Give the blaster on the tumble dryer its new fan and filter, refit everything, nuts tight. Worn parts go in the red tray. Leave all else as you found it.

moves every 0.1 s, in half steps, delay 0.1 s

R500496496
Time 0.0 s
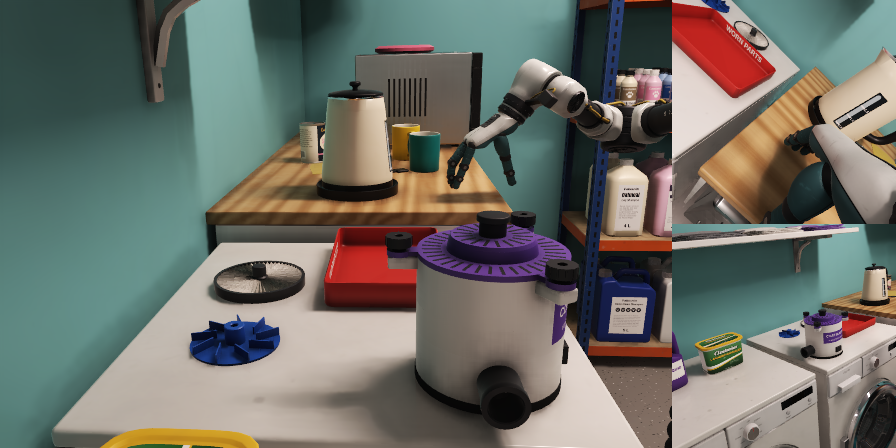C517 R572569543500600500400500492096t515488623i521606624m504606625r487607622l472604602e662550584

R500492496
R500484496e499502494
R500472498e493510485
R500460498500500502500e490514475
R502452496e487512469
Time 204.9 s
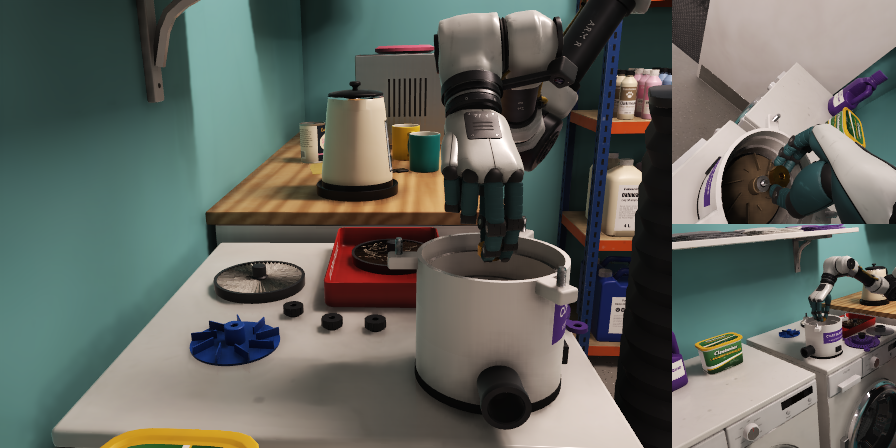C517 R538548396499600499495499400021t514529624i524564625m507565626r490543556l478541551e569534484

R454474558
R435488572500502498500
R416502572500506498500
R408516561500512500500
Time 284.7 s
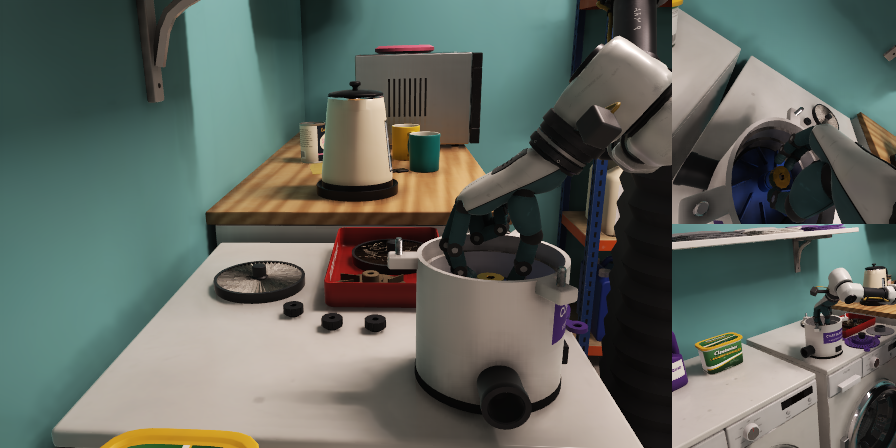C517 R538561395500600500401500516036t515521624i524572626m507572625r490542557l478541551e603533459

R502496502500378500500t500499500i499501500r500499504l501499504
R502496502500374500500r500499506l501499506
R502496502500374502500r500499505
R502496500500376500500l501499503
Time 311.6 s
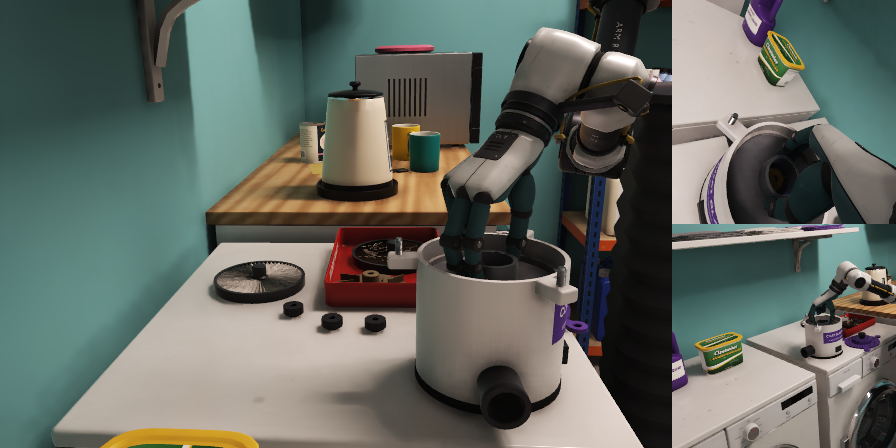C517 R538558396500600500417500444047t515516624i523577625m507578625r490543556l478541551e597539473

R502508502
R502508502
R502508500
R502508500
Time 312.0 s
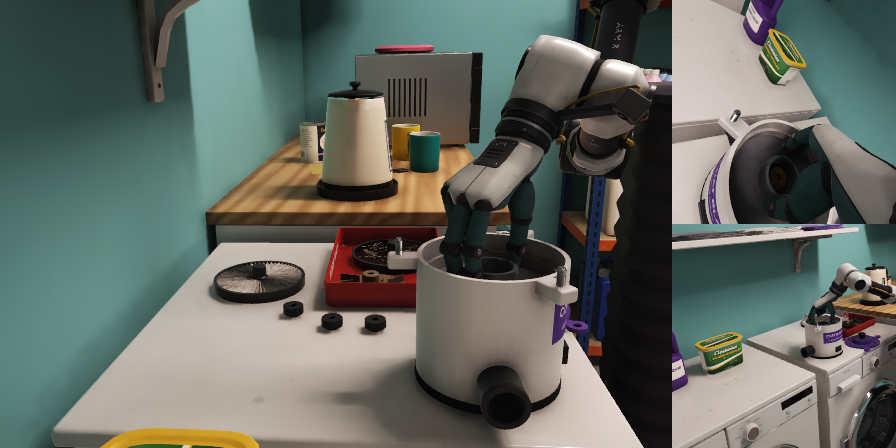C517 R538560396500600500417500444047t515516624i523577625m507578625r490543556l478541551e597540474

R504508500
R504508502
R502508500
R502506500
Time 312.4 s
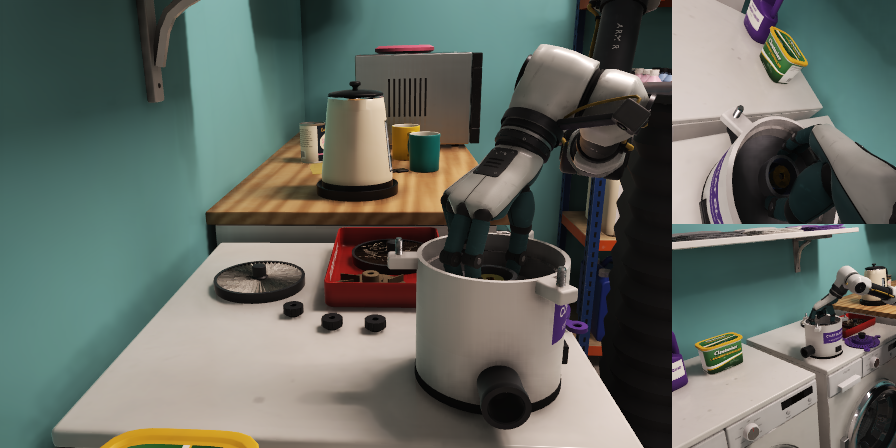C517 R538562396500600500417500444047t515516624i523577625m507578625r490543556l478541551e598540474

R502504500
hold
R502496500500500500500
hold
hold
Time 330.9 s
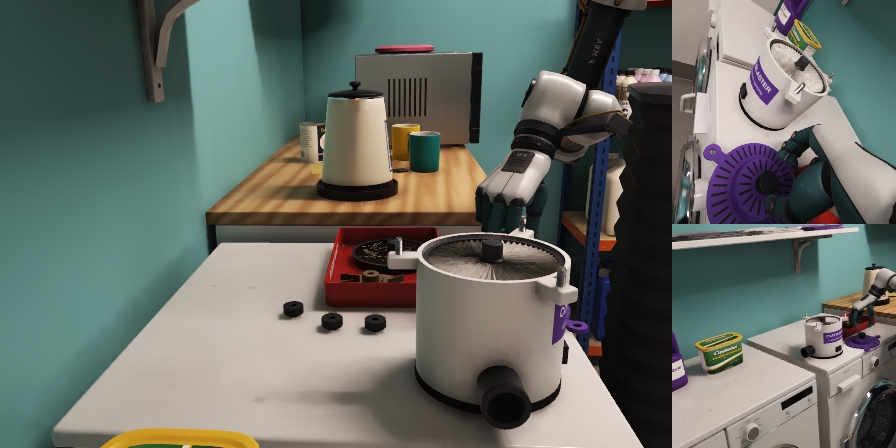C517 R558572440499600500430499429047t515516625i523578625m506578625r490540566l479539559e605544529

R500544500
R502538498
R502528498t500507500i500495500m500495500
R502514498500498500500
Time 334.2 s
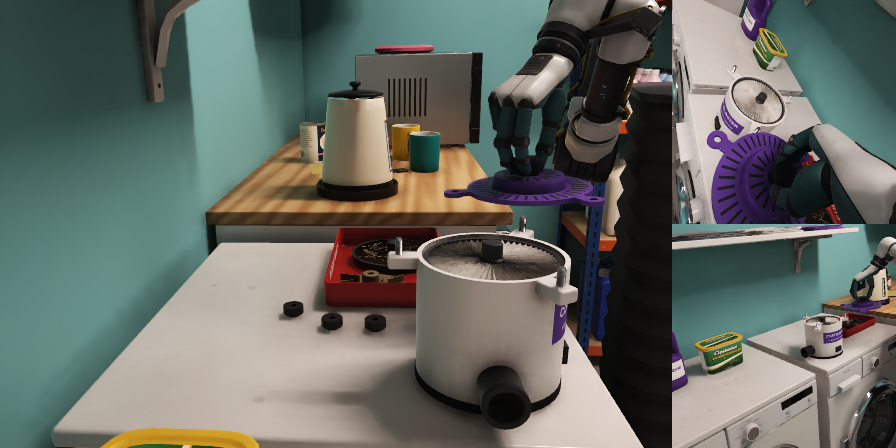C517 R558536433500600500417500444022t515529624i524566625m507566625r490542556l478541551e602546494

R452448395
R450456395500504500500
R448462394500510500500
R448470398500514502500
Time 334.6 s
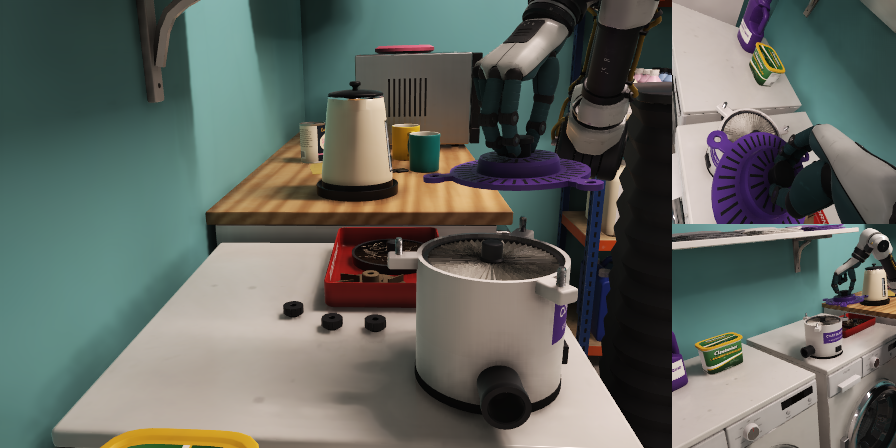C517 R548528413501600501416501446022t515529624i524566625m507566625r490542556l478541551e595538471

R451476405498512502500
R460486422498508502500
R469498443
R483512466
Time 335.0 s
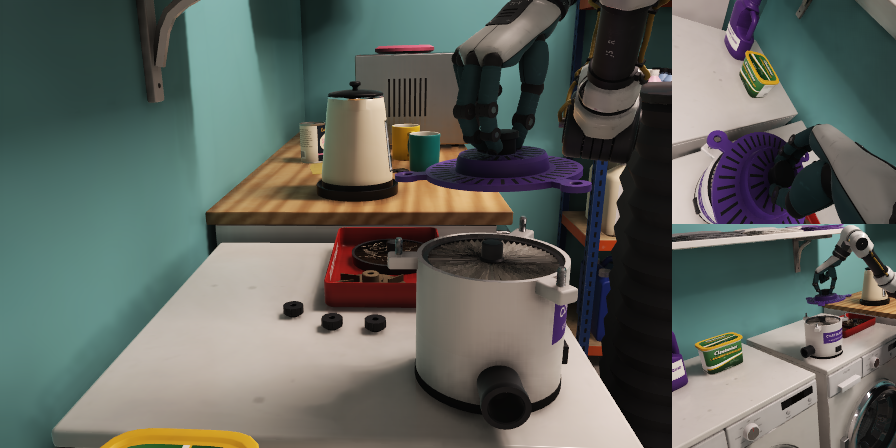C517 R539526397500600501413501451022t515529624i524566625m507566625r490542556l478541551e592530459

R493522485
R500520498498498502500
R504512502
hold
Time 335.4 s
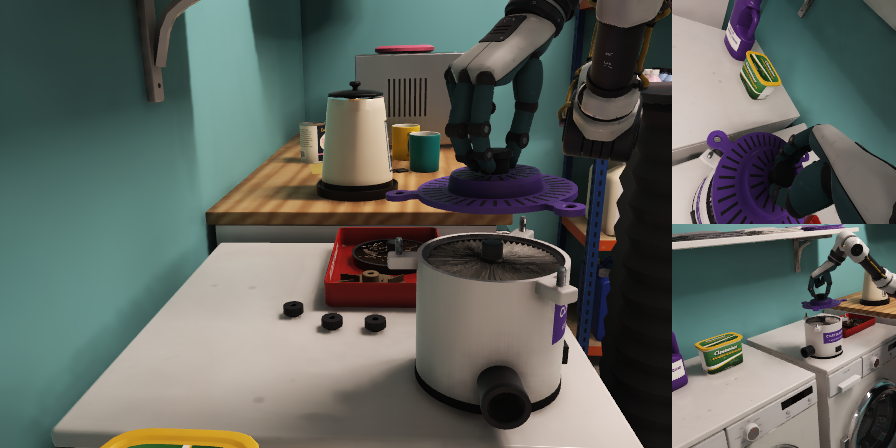C517 R538530395500600500413500450022t515529624i524566625m507566625r490542556l478541551e593531460

R504496500500500500500
hold
R502498502
R504512504500504500500
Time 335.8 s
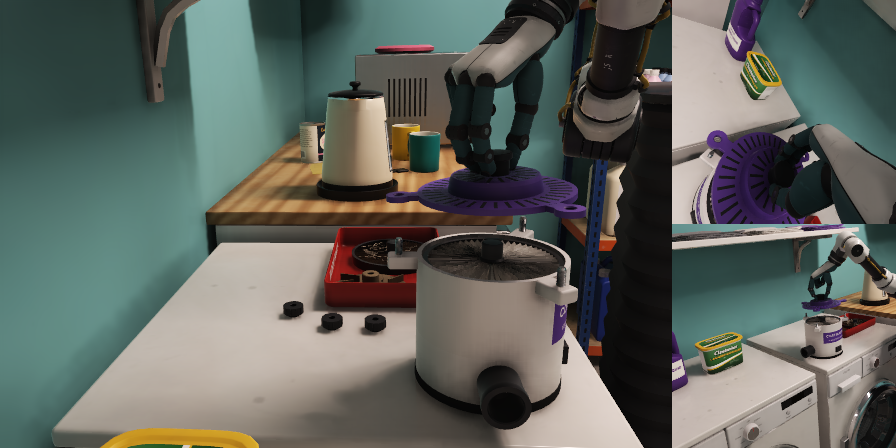C517 R538530395500600500413500450022t515529624i524566625m507566625r490542556l478541551e593531460

R503528508500506500500
R505536507
R504532504
R504528502
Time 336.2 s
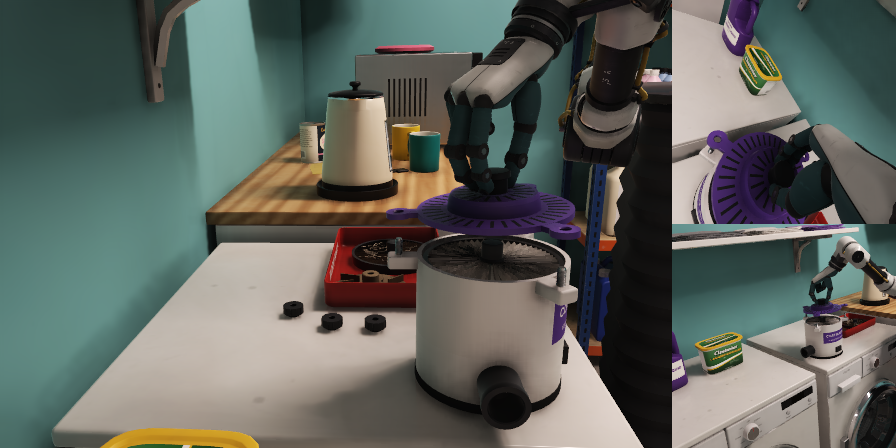C517 R538536396500600500412500452022t515529624i524566625m507566625r490542556l478541551e594533463

R504522502
R504514500
hold
hold
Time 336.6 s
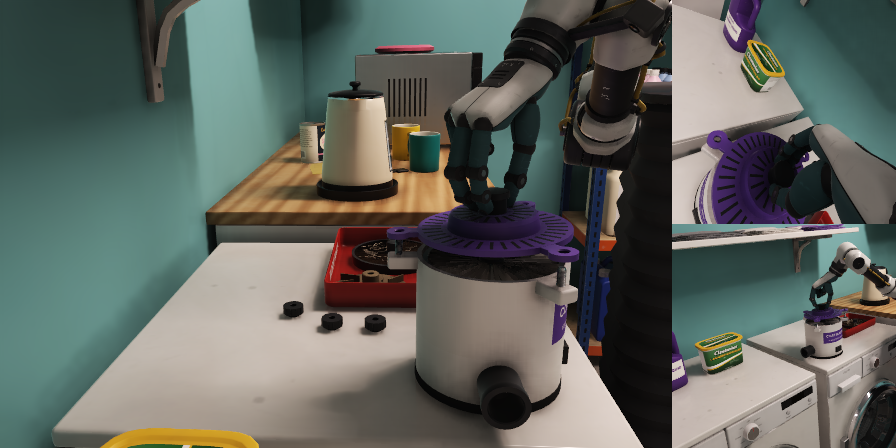C517 R538540396500600500412500452022t515529624i524566625m507566625r490542556l478541551e595535464

R502494502
Rt502512497m499493497r500501500
R502496502
R504502502
R504506502
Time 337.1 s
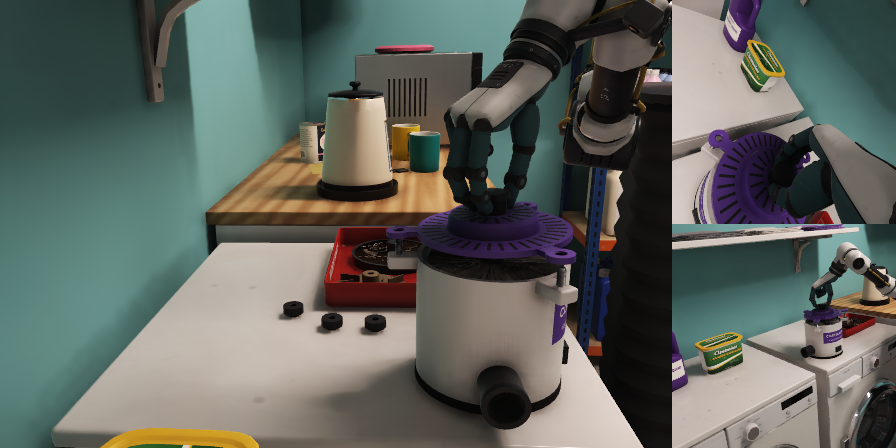C517 R538540396500600500412500452021t516529624i524566625m506566625r490543556l478541551e595535465

R504508500
R502508500
R502510500
R502496500
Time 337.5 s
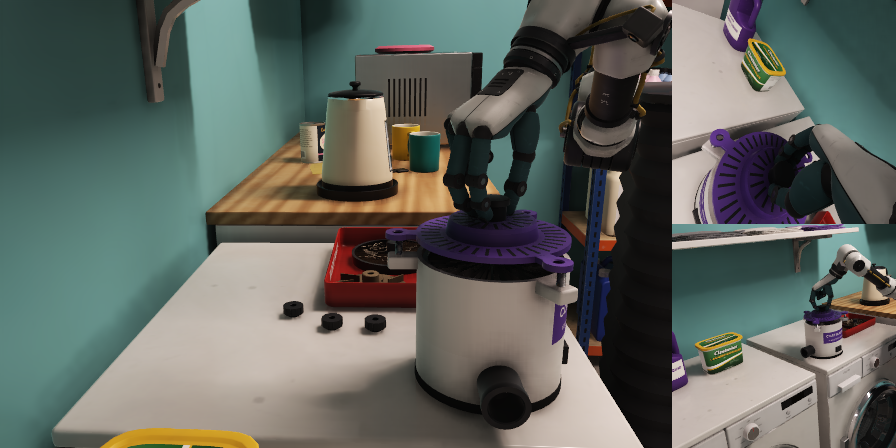C517 R538542396500600500412500452021t516529624i524565625m506565624r490543556l478541551e595535465

hold
R502496500
Rt500512497
R504496502
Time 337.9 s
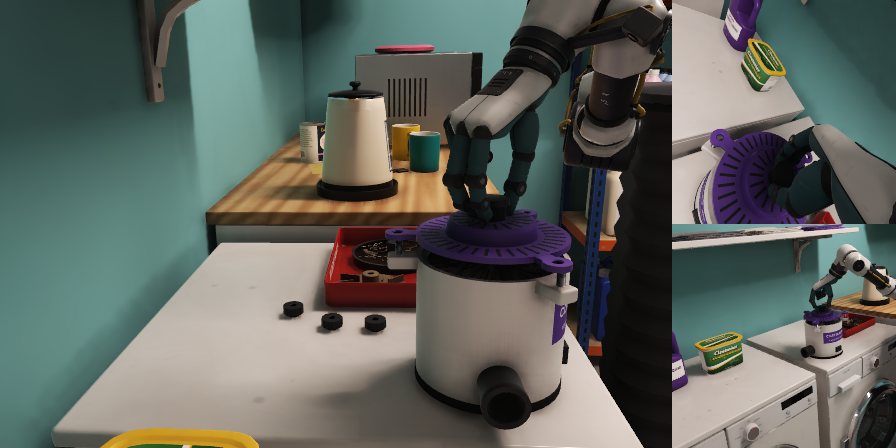C517 R538542396500600500412500452021t516529624i524565625m506565624r490543556l478541551e595535465

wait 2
R504496502500498500500
R508496501500494500500
R508496501500492500500
hold
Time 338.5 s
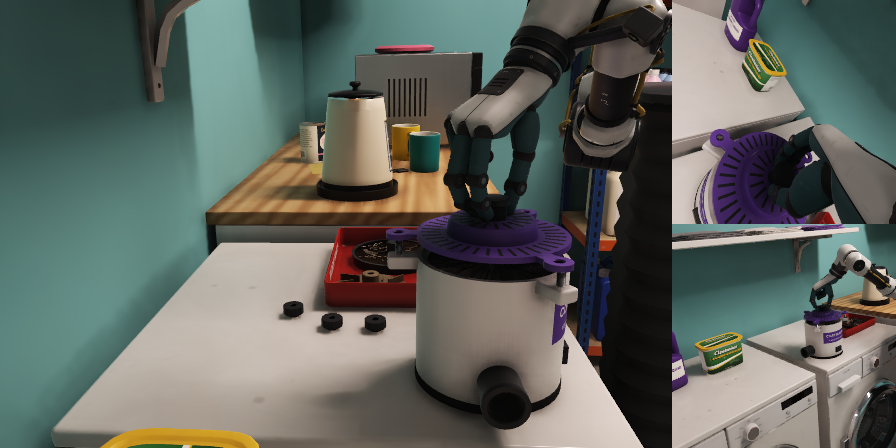C517 R538542396500600500413500450021t516529624i524565625m506565625r490543556l478541551e596535466

hold
hold
Rt499512497
R504494502
R504494504
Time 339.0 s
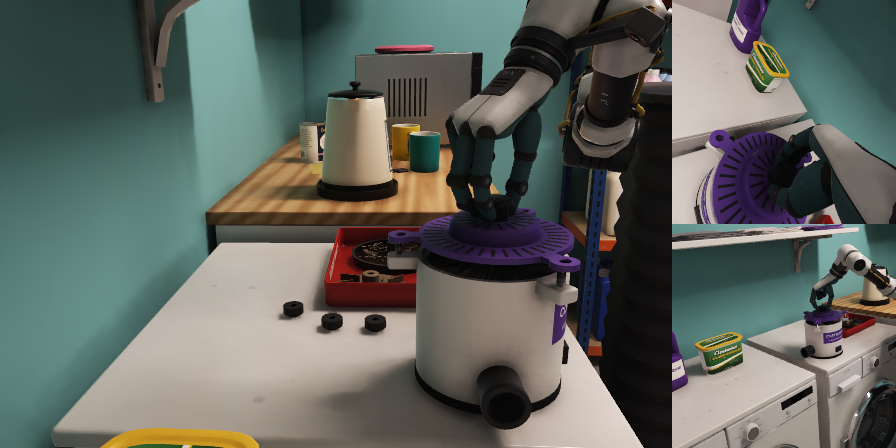C517 R538542396500600500414500449021t515529624i524565625m506565625r490543556l478541551e595536466

hold
R504496504
hold
hold
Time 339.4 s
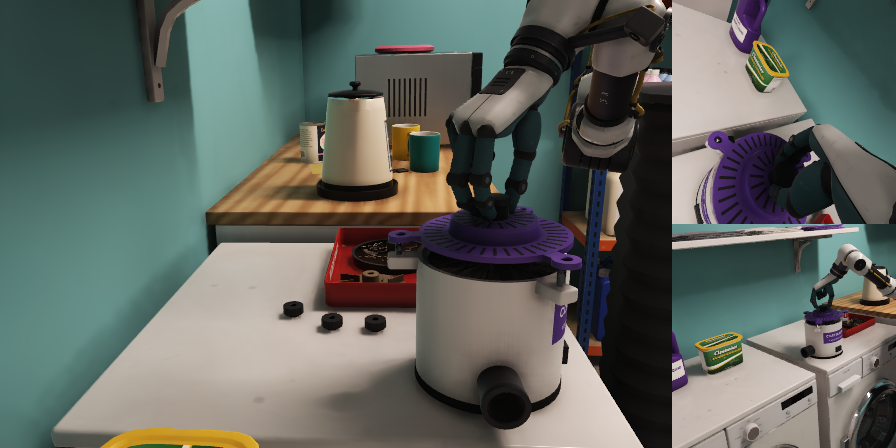C517 R539542397500600500414500449021t515529624i524565625m506565625r490543556l478541551e595536466

hold
R502498500
R502502500
R502506500
R504510502
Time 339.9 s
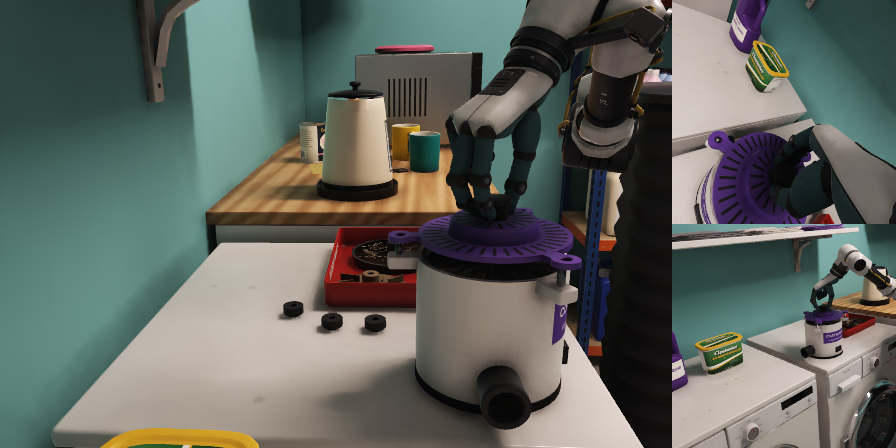C517 R538542397500600500414500449021t515529624i524565625m506565625r490543556l478541551e595536467

R504514502
R504494500
R504494500
hold
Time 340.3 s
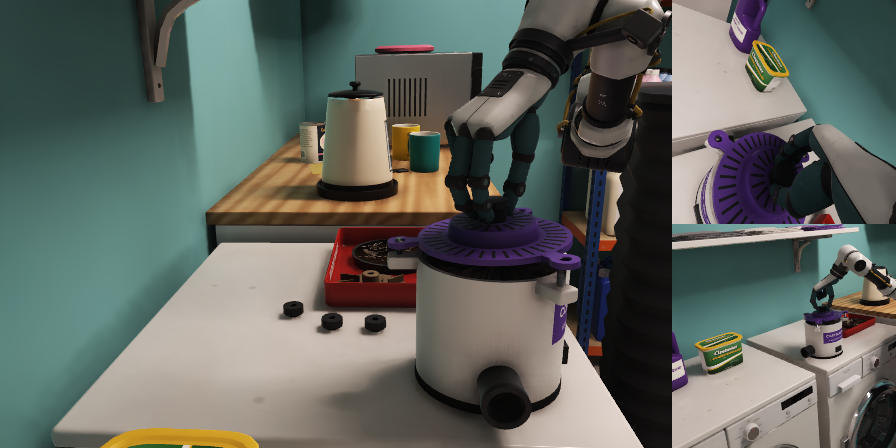C517 R538542397501600500414501449021t514530624i524566625m506567625r490543556l478541551e595536466

hold
hold
hold
R504490500
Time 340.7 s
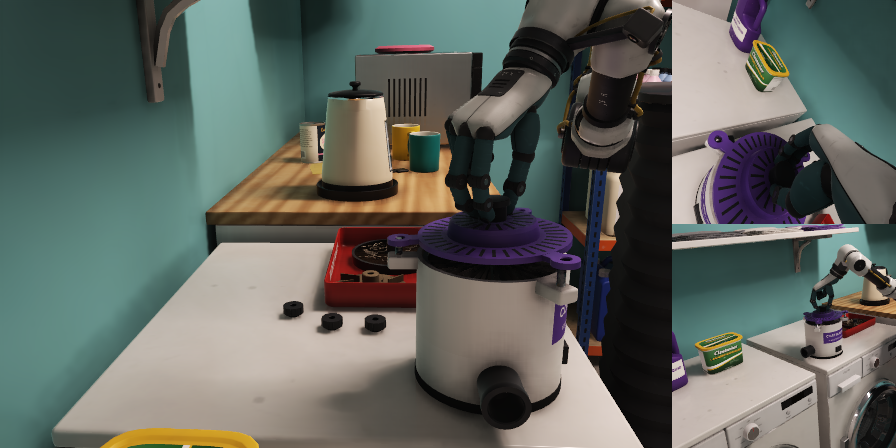C517 R538542397500600500414500449021t514530624i524566625m506566625r490543556l478541551e595536466

R504482500
R504478500
R504478500t502511497m501492497
R504482500
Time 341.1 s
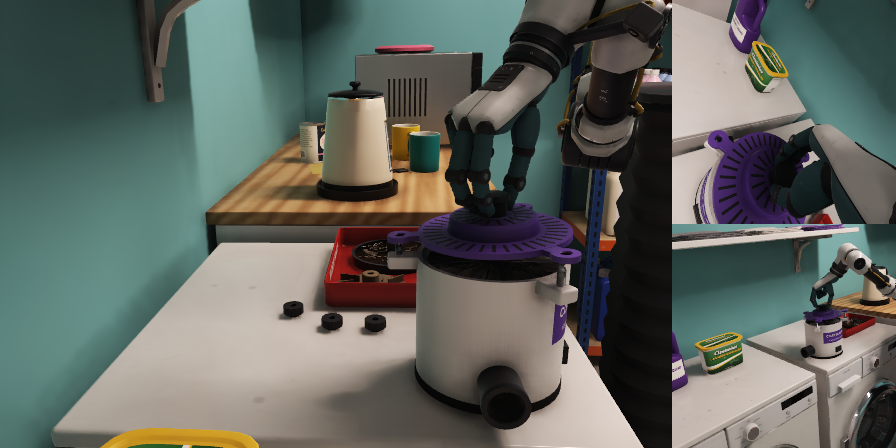C517 R538540397500600500414500449021t514530624i524566625m506566625r490543556l478541551e595535465

hold
R502494502
hold
hold
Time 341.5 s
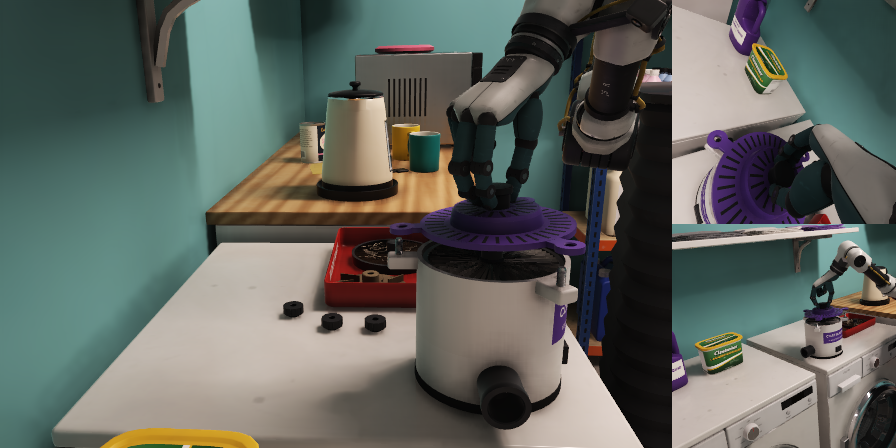C517 R539539397500600500414500449022t515529624i524566625m507566625r490543556l478541551e595535465

R502498500498502500500
R500500500498506500500
R498504498500506500500
R500506498
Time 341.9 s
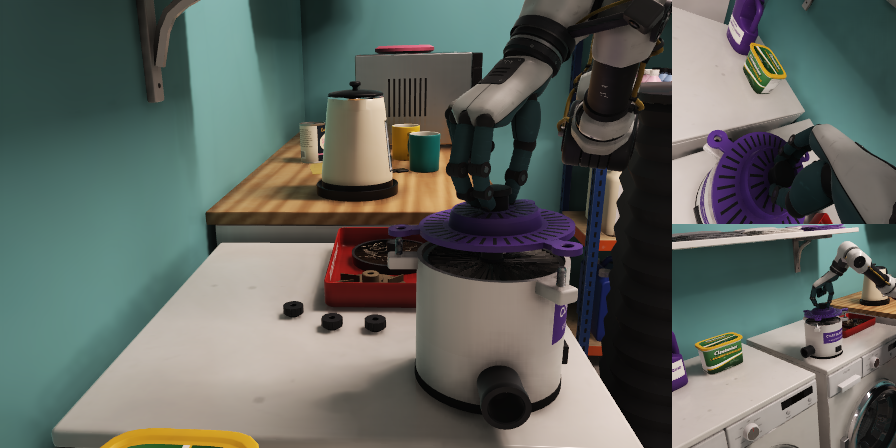C517 R538540396500600500413500451022t515529624i524566625m507566625r490543556l478541551e595535465

R502508500500502502500
R502508502
R502508502
R502506500
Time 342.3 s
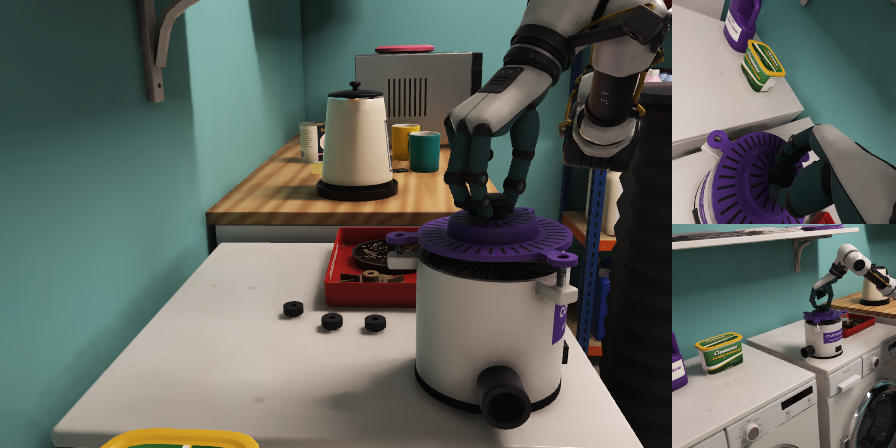C517 R538542396500600500412499452022t515529624i524566625m507566625r490543556l478541551e595535466

R504508500
R504506500
R504508502
R502506502
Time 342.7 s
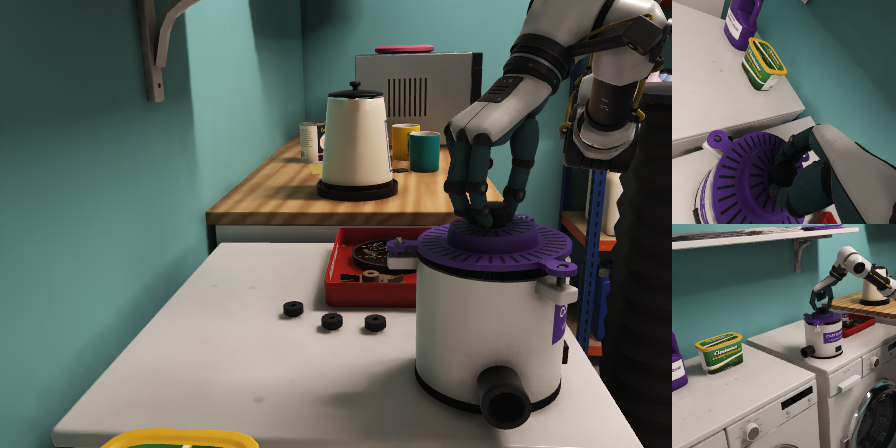C517 R538544396500600500412499452022t515529624i524566625m507566625r490543556l478541551e596536467

R502508502
R502506500
R504508500
R504508500
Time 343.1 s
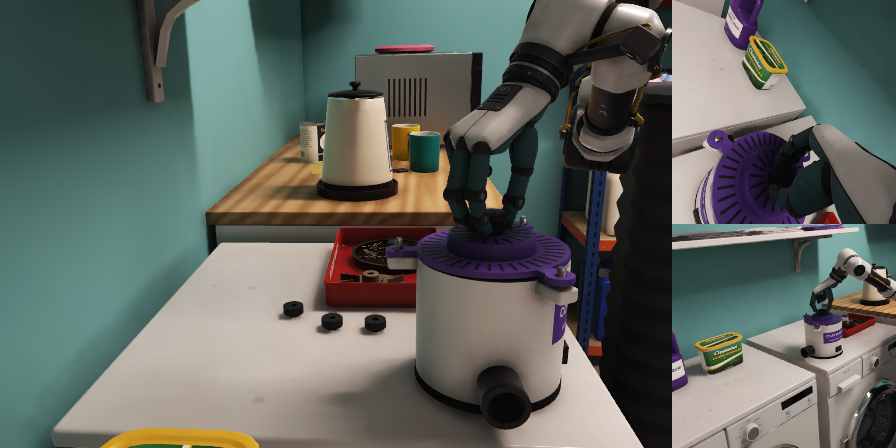C517 R538546396499600500412499452022t516529624i524565625m507565625r490543556l478541551e596537467

R502506502
R502496502
hold
hold
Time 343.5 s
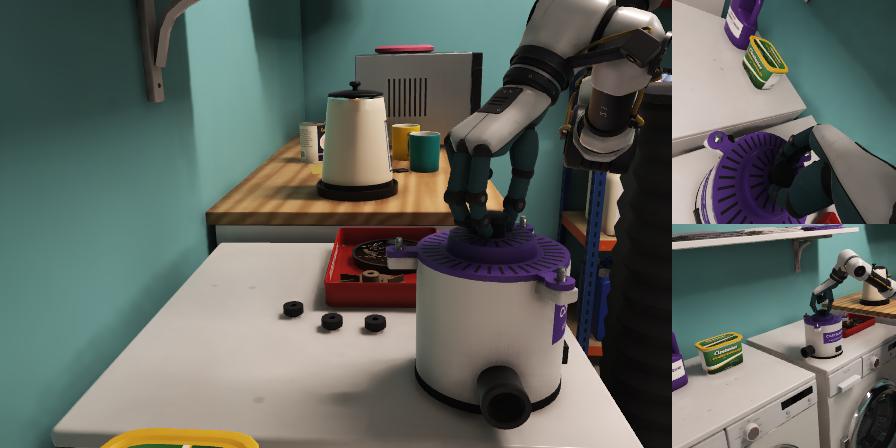C517 R538546396499600500412499452022t516529624i524565625m507565624r490543556l478541551e596537468

hold
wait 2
R502496502500500498500t501509498i499496499m499496499
Rt500503500i500499500m500499500
Rt500499500i500501500m500501500
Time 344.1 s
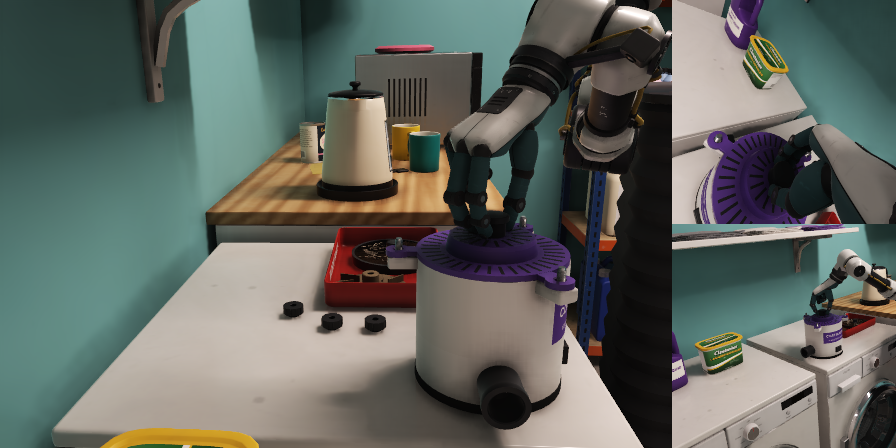C517 R538546396500600500412500452023t516528625i524565625m506565625r490543556l478541551e596537468

Rt500497500i500503500m501503500
Rt500495500i500505500m500505500
Rt499488499i500512500m500512500r500500503l500499504
R504496500t499490499i500509500m499509500r500499504l500499503
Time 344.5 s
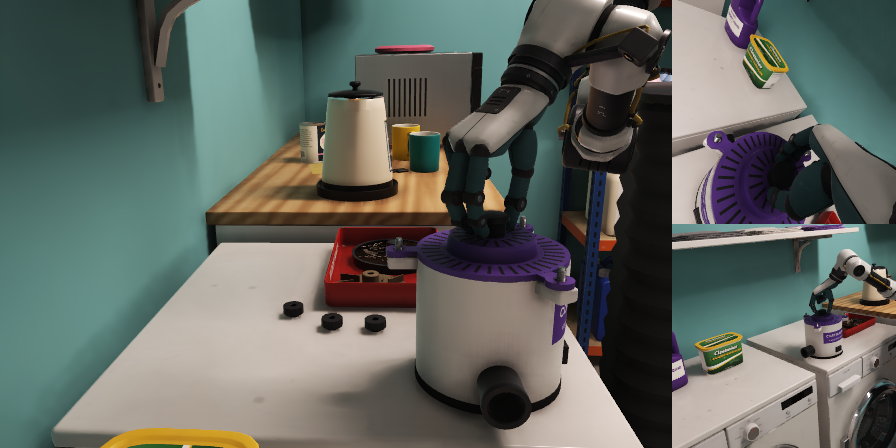C517 R538546396500600500412500452036t515521625i524572625m507572625r490543557l478541552e596537468

Rt500494500r500498507l501498506
Rl501499504
R504490500r500500503l501499504
R502482500r500500502l500500502
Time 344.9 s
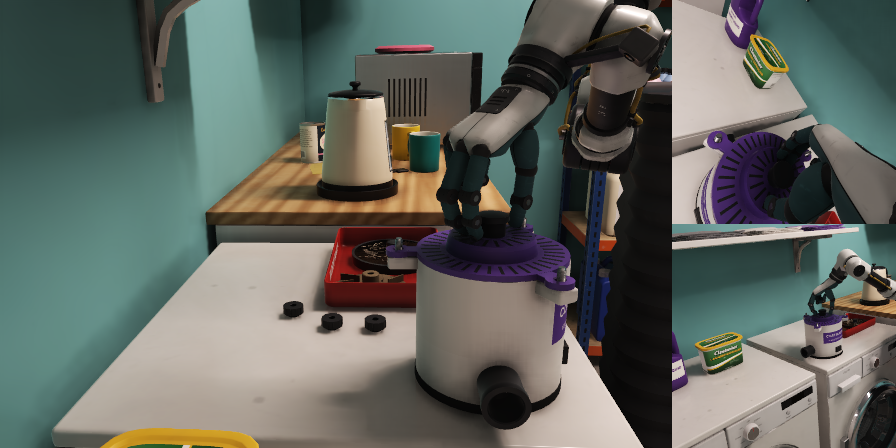C517 R538546396500600500412500452047t515515624i524577625m506577625r490541564l479539558e596536467

R502468500
R502456502t500502500i500499501r500499502l500500501
R497450508t500503499i499499500
R486454517t500508499i499497500m500497500r500500499l501500499
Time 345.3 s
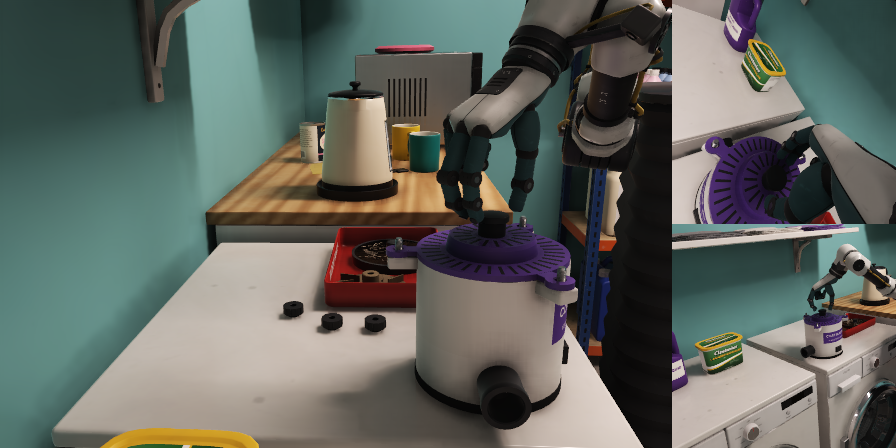C517 R537539396500600500412500452045t515517624i524577626m506577625r490540566l478539560e594535465

R467470533t500502500m500500501r500499500l501500500
R447488549t500505500i500496500m500497500r500500499l500500499
R431510564t500501500i500499500m500499500r500500501l500500501
R423524567t500499500m500498500
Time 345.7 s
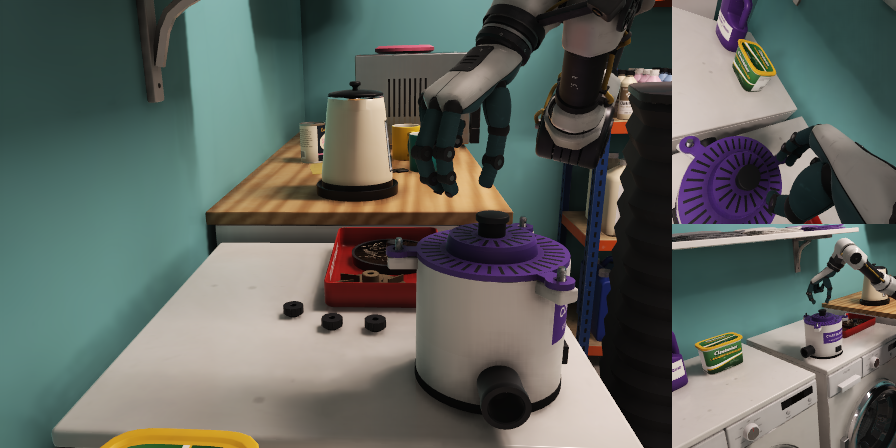C517 R528537404500600500412500452037t516522624i523573625m506575625r490540565l479539559e583534473

R421538567500496500500
R421546563500490500500
R424554559500486500500
R426562555500488500500
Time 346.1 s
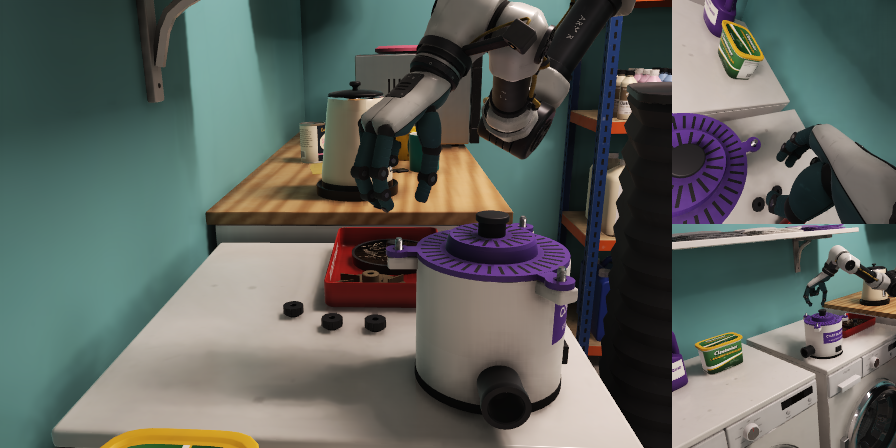C517 R512546417501600500415501447039t515520624i523574625m506574625r490540566l479539560e568530494

R431568551500490500500
R435576548
R446578539
R457580530
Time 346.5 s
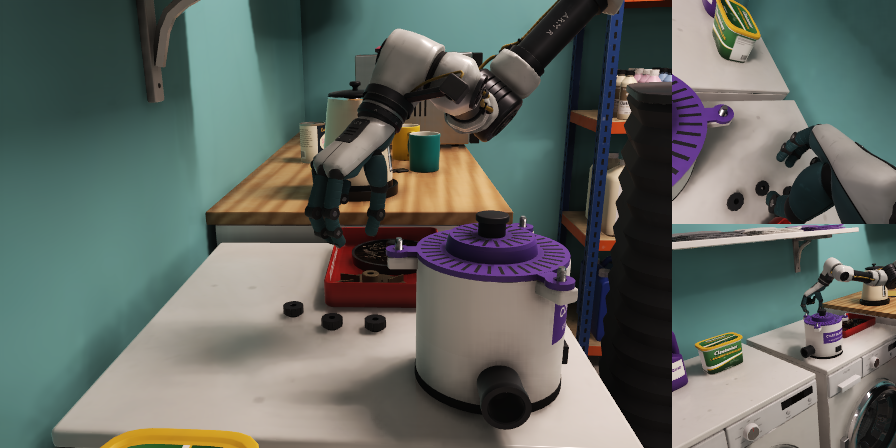C517 R500561426501600500418501443039t515520624i523574625m506574625r490540566l479539560e562526507

R472570519
R487558511
R498544504
R502534500
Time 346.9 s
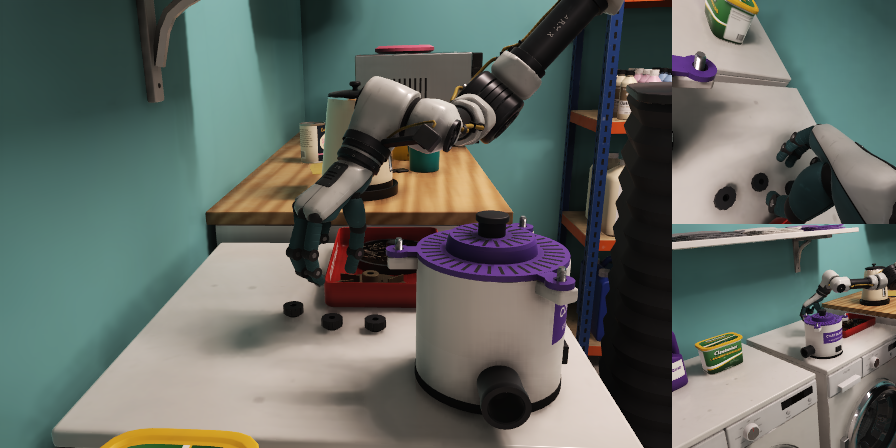C517 R495573429501600500417501444039t515520624i523574625m506574625r490540566l479539560e565528507

R502520500
R502508500
hold
hold
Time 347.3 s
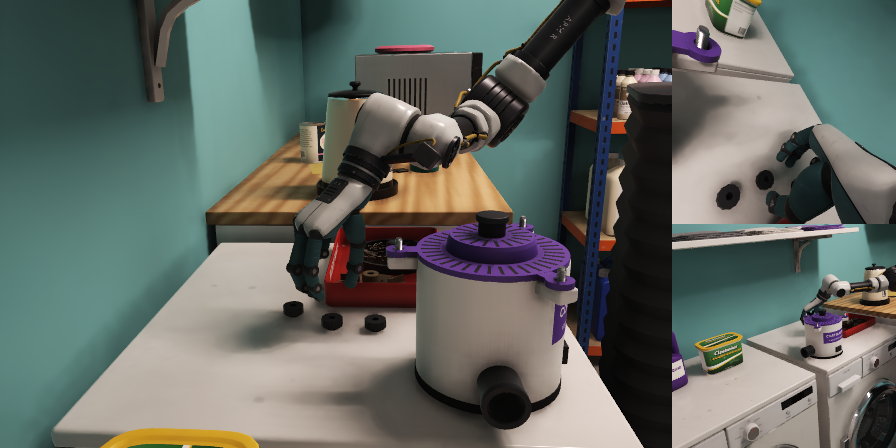C517 R495576429501600500417501444039t515520624i523574625m506574625r490540566l479539560e566529506

hold
hold
hold
R502496498
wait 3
R500512498
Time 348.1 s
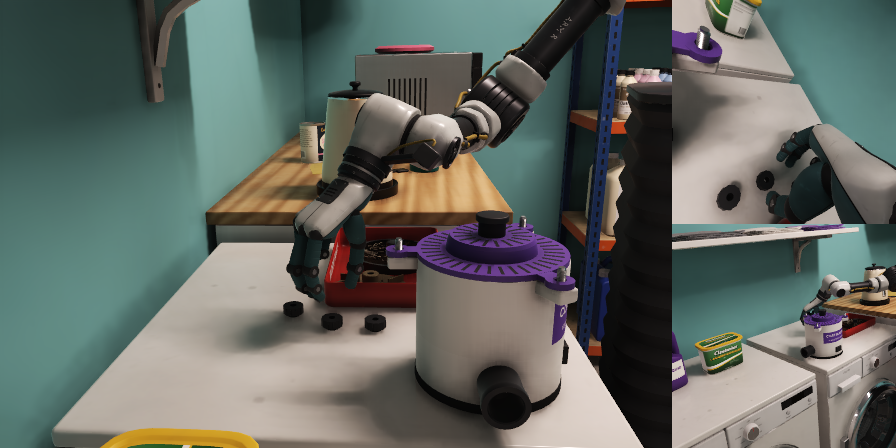C517 R495576428501600500417501444039t515520624i523574625m506574625r490540566l479539560e566529505

R498528498
R498540498
R498540498
R502534498
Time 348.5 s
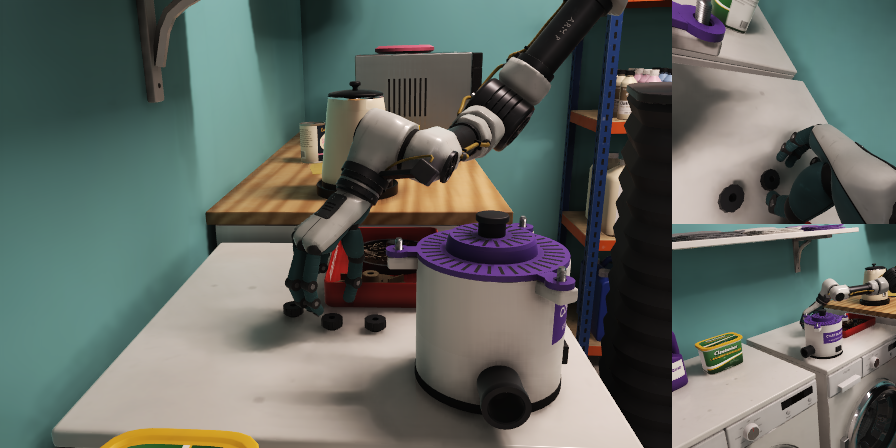C517 R495583428501600500418501443039t515520624i523574625m506574625r490540566l479539560e568531502

R502526500500500502500t500504500i500495500m500495500
R502512500
Ri500495500m500495500
Rt500503500i500495500m500495500
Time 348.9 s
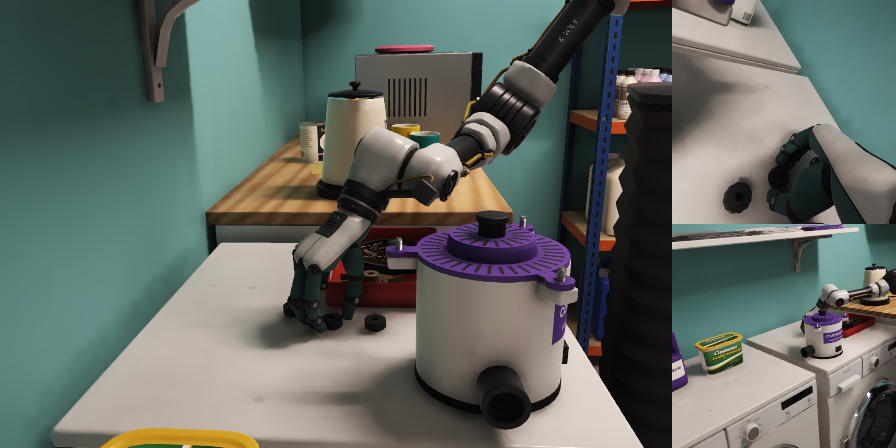C517 R495587428500600500418500443031t516523624i523569625m506569625r490540566l479539560e569532501

R502496500t499503500i500495500m500495500
Rt499503500i500495500m500495500
Rt500503500i500495500m500495500
Rt500499500i500495500m500499500
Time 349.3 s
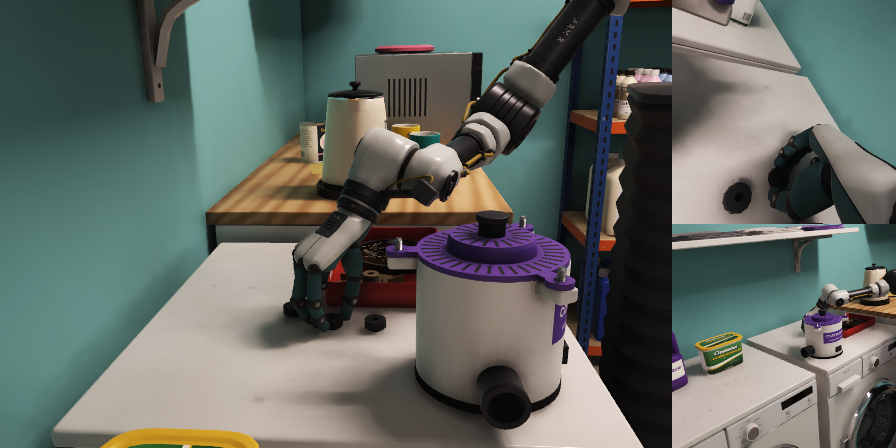C517 R495587428500600500418500443023t515525624i523563626m506564626r490540566l479539560e569532501

Rt501505499i500498499m500498499l500500499
Rt501511497i500497498m500497498r500500497l500500497
Rt502516496i499496498m500494497l501500497
Ri499494498r500500497
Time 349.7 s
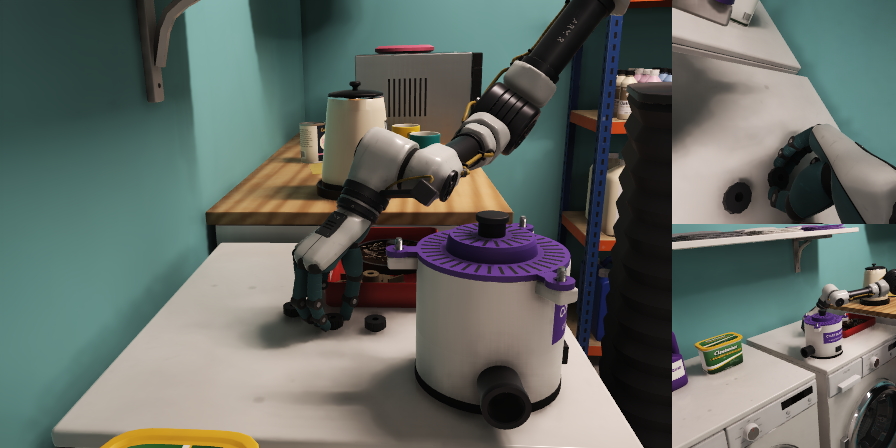C517 R494587428500600500418500443021t515527624i524563625m506563625r490540564l479539557e569532501

Rt501513497i499493498r500500497l501501497
Rm500493498
R502488500r500500497l500500498
R502474500r500500497l500500498
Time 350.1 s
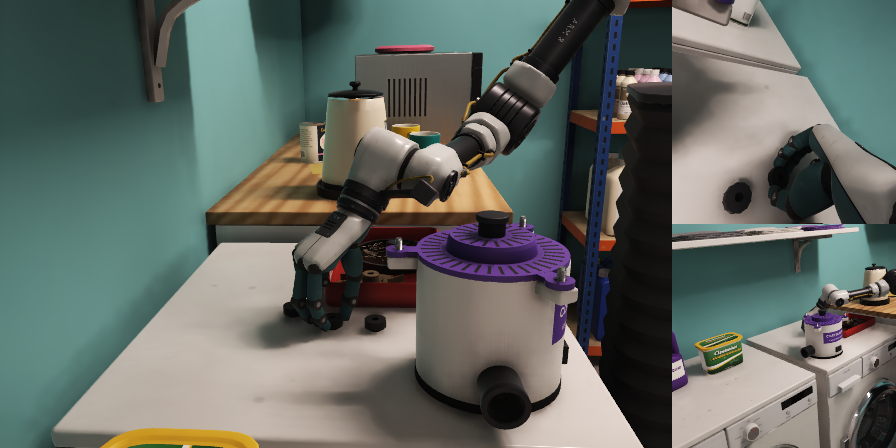C517 R495587428500600500418500443021t515527624i524563625m506563625r490540561l479540555e569532501

R504448498
R509422495r500501497l500501498
R517400488500494500500
R526392480500484500500
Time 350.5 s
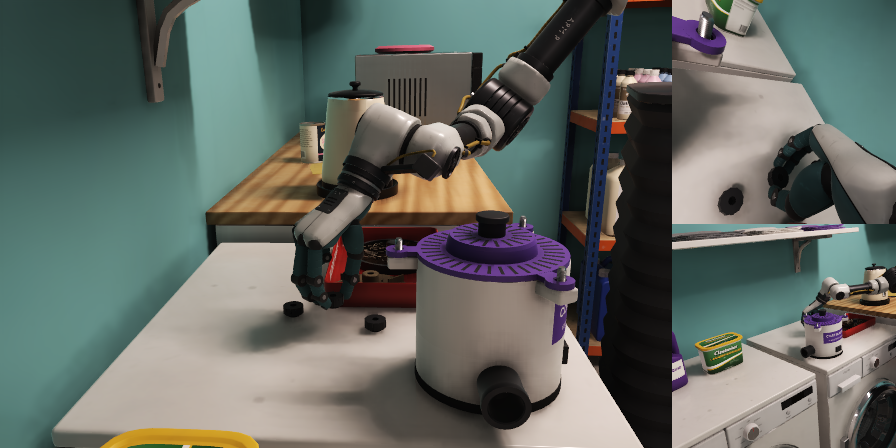C517 R496574427500600500418500443021t515527624i524563625m506563625r490541557l478540552e566529504

R531398475500474500500r500501499l500501499
R533416473500466500500
R531434473500460498500
R531446473500456498500r499501499
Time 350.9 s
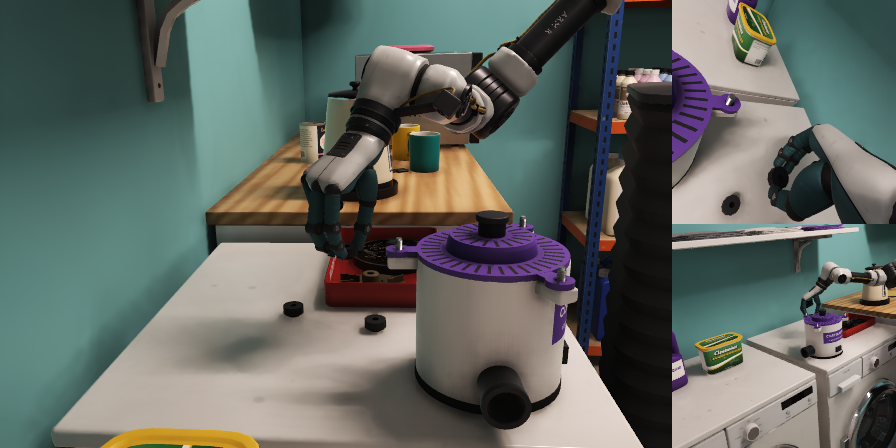C517 R501558422500600500431500427021t515527624i524563625m506563625r490542556l478541551e561524507

R531452473500456500500
R533456471498458500500
R533456471498458500500
R535460471500458500500
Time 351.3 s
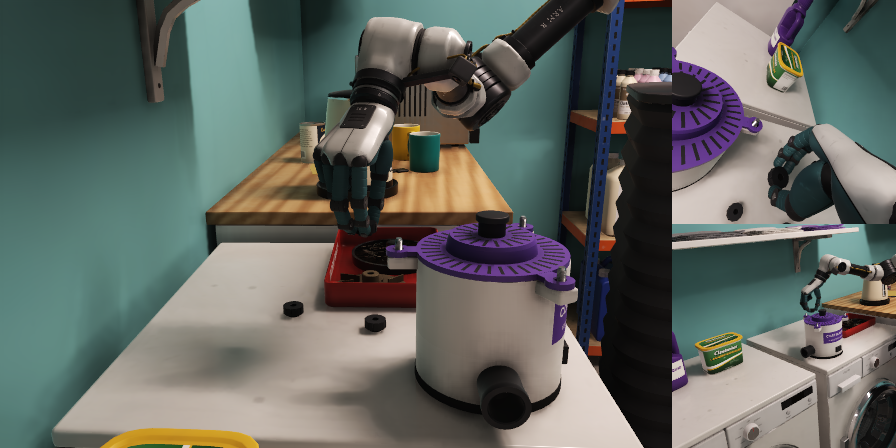C517 R507550416500600500455500411021t515527624i524563625m506563625r490542556l478541551e557521505

R535462469500456500500
R537464468500458500500
R538466466500458500500
R538468466500458500500
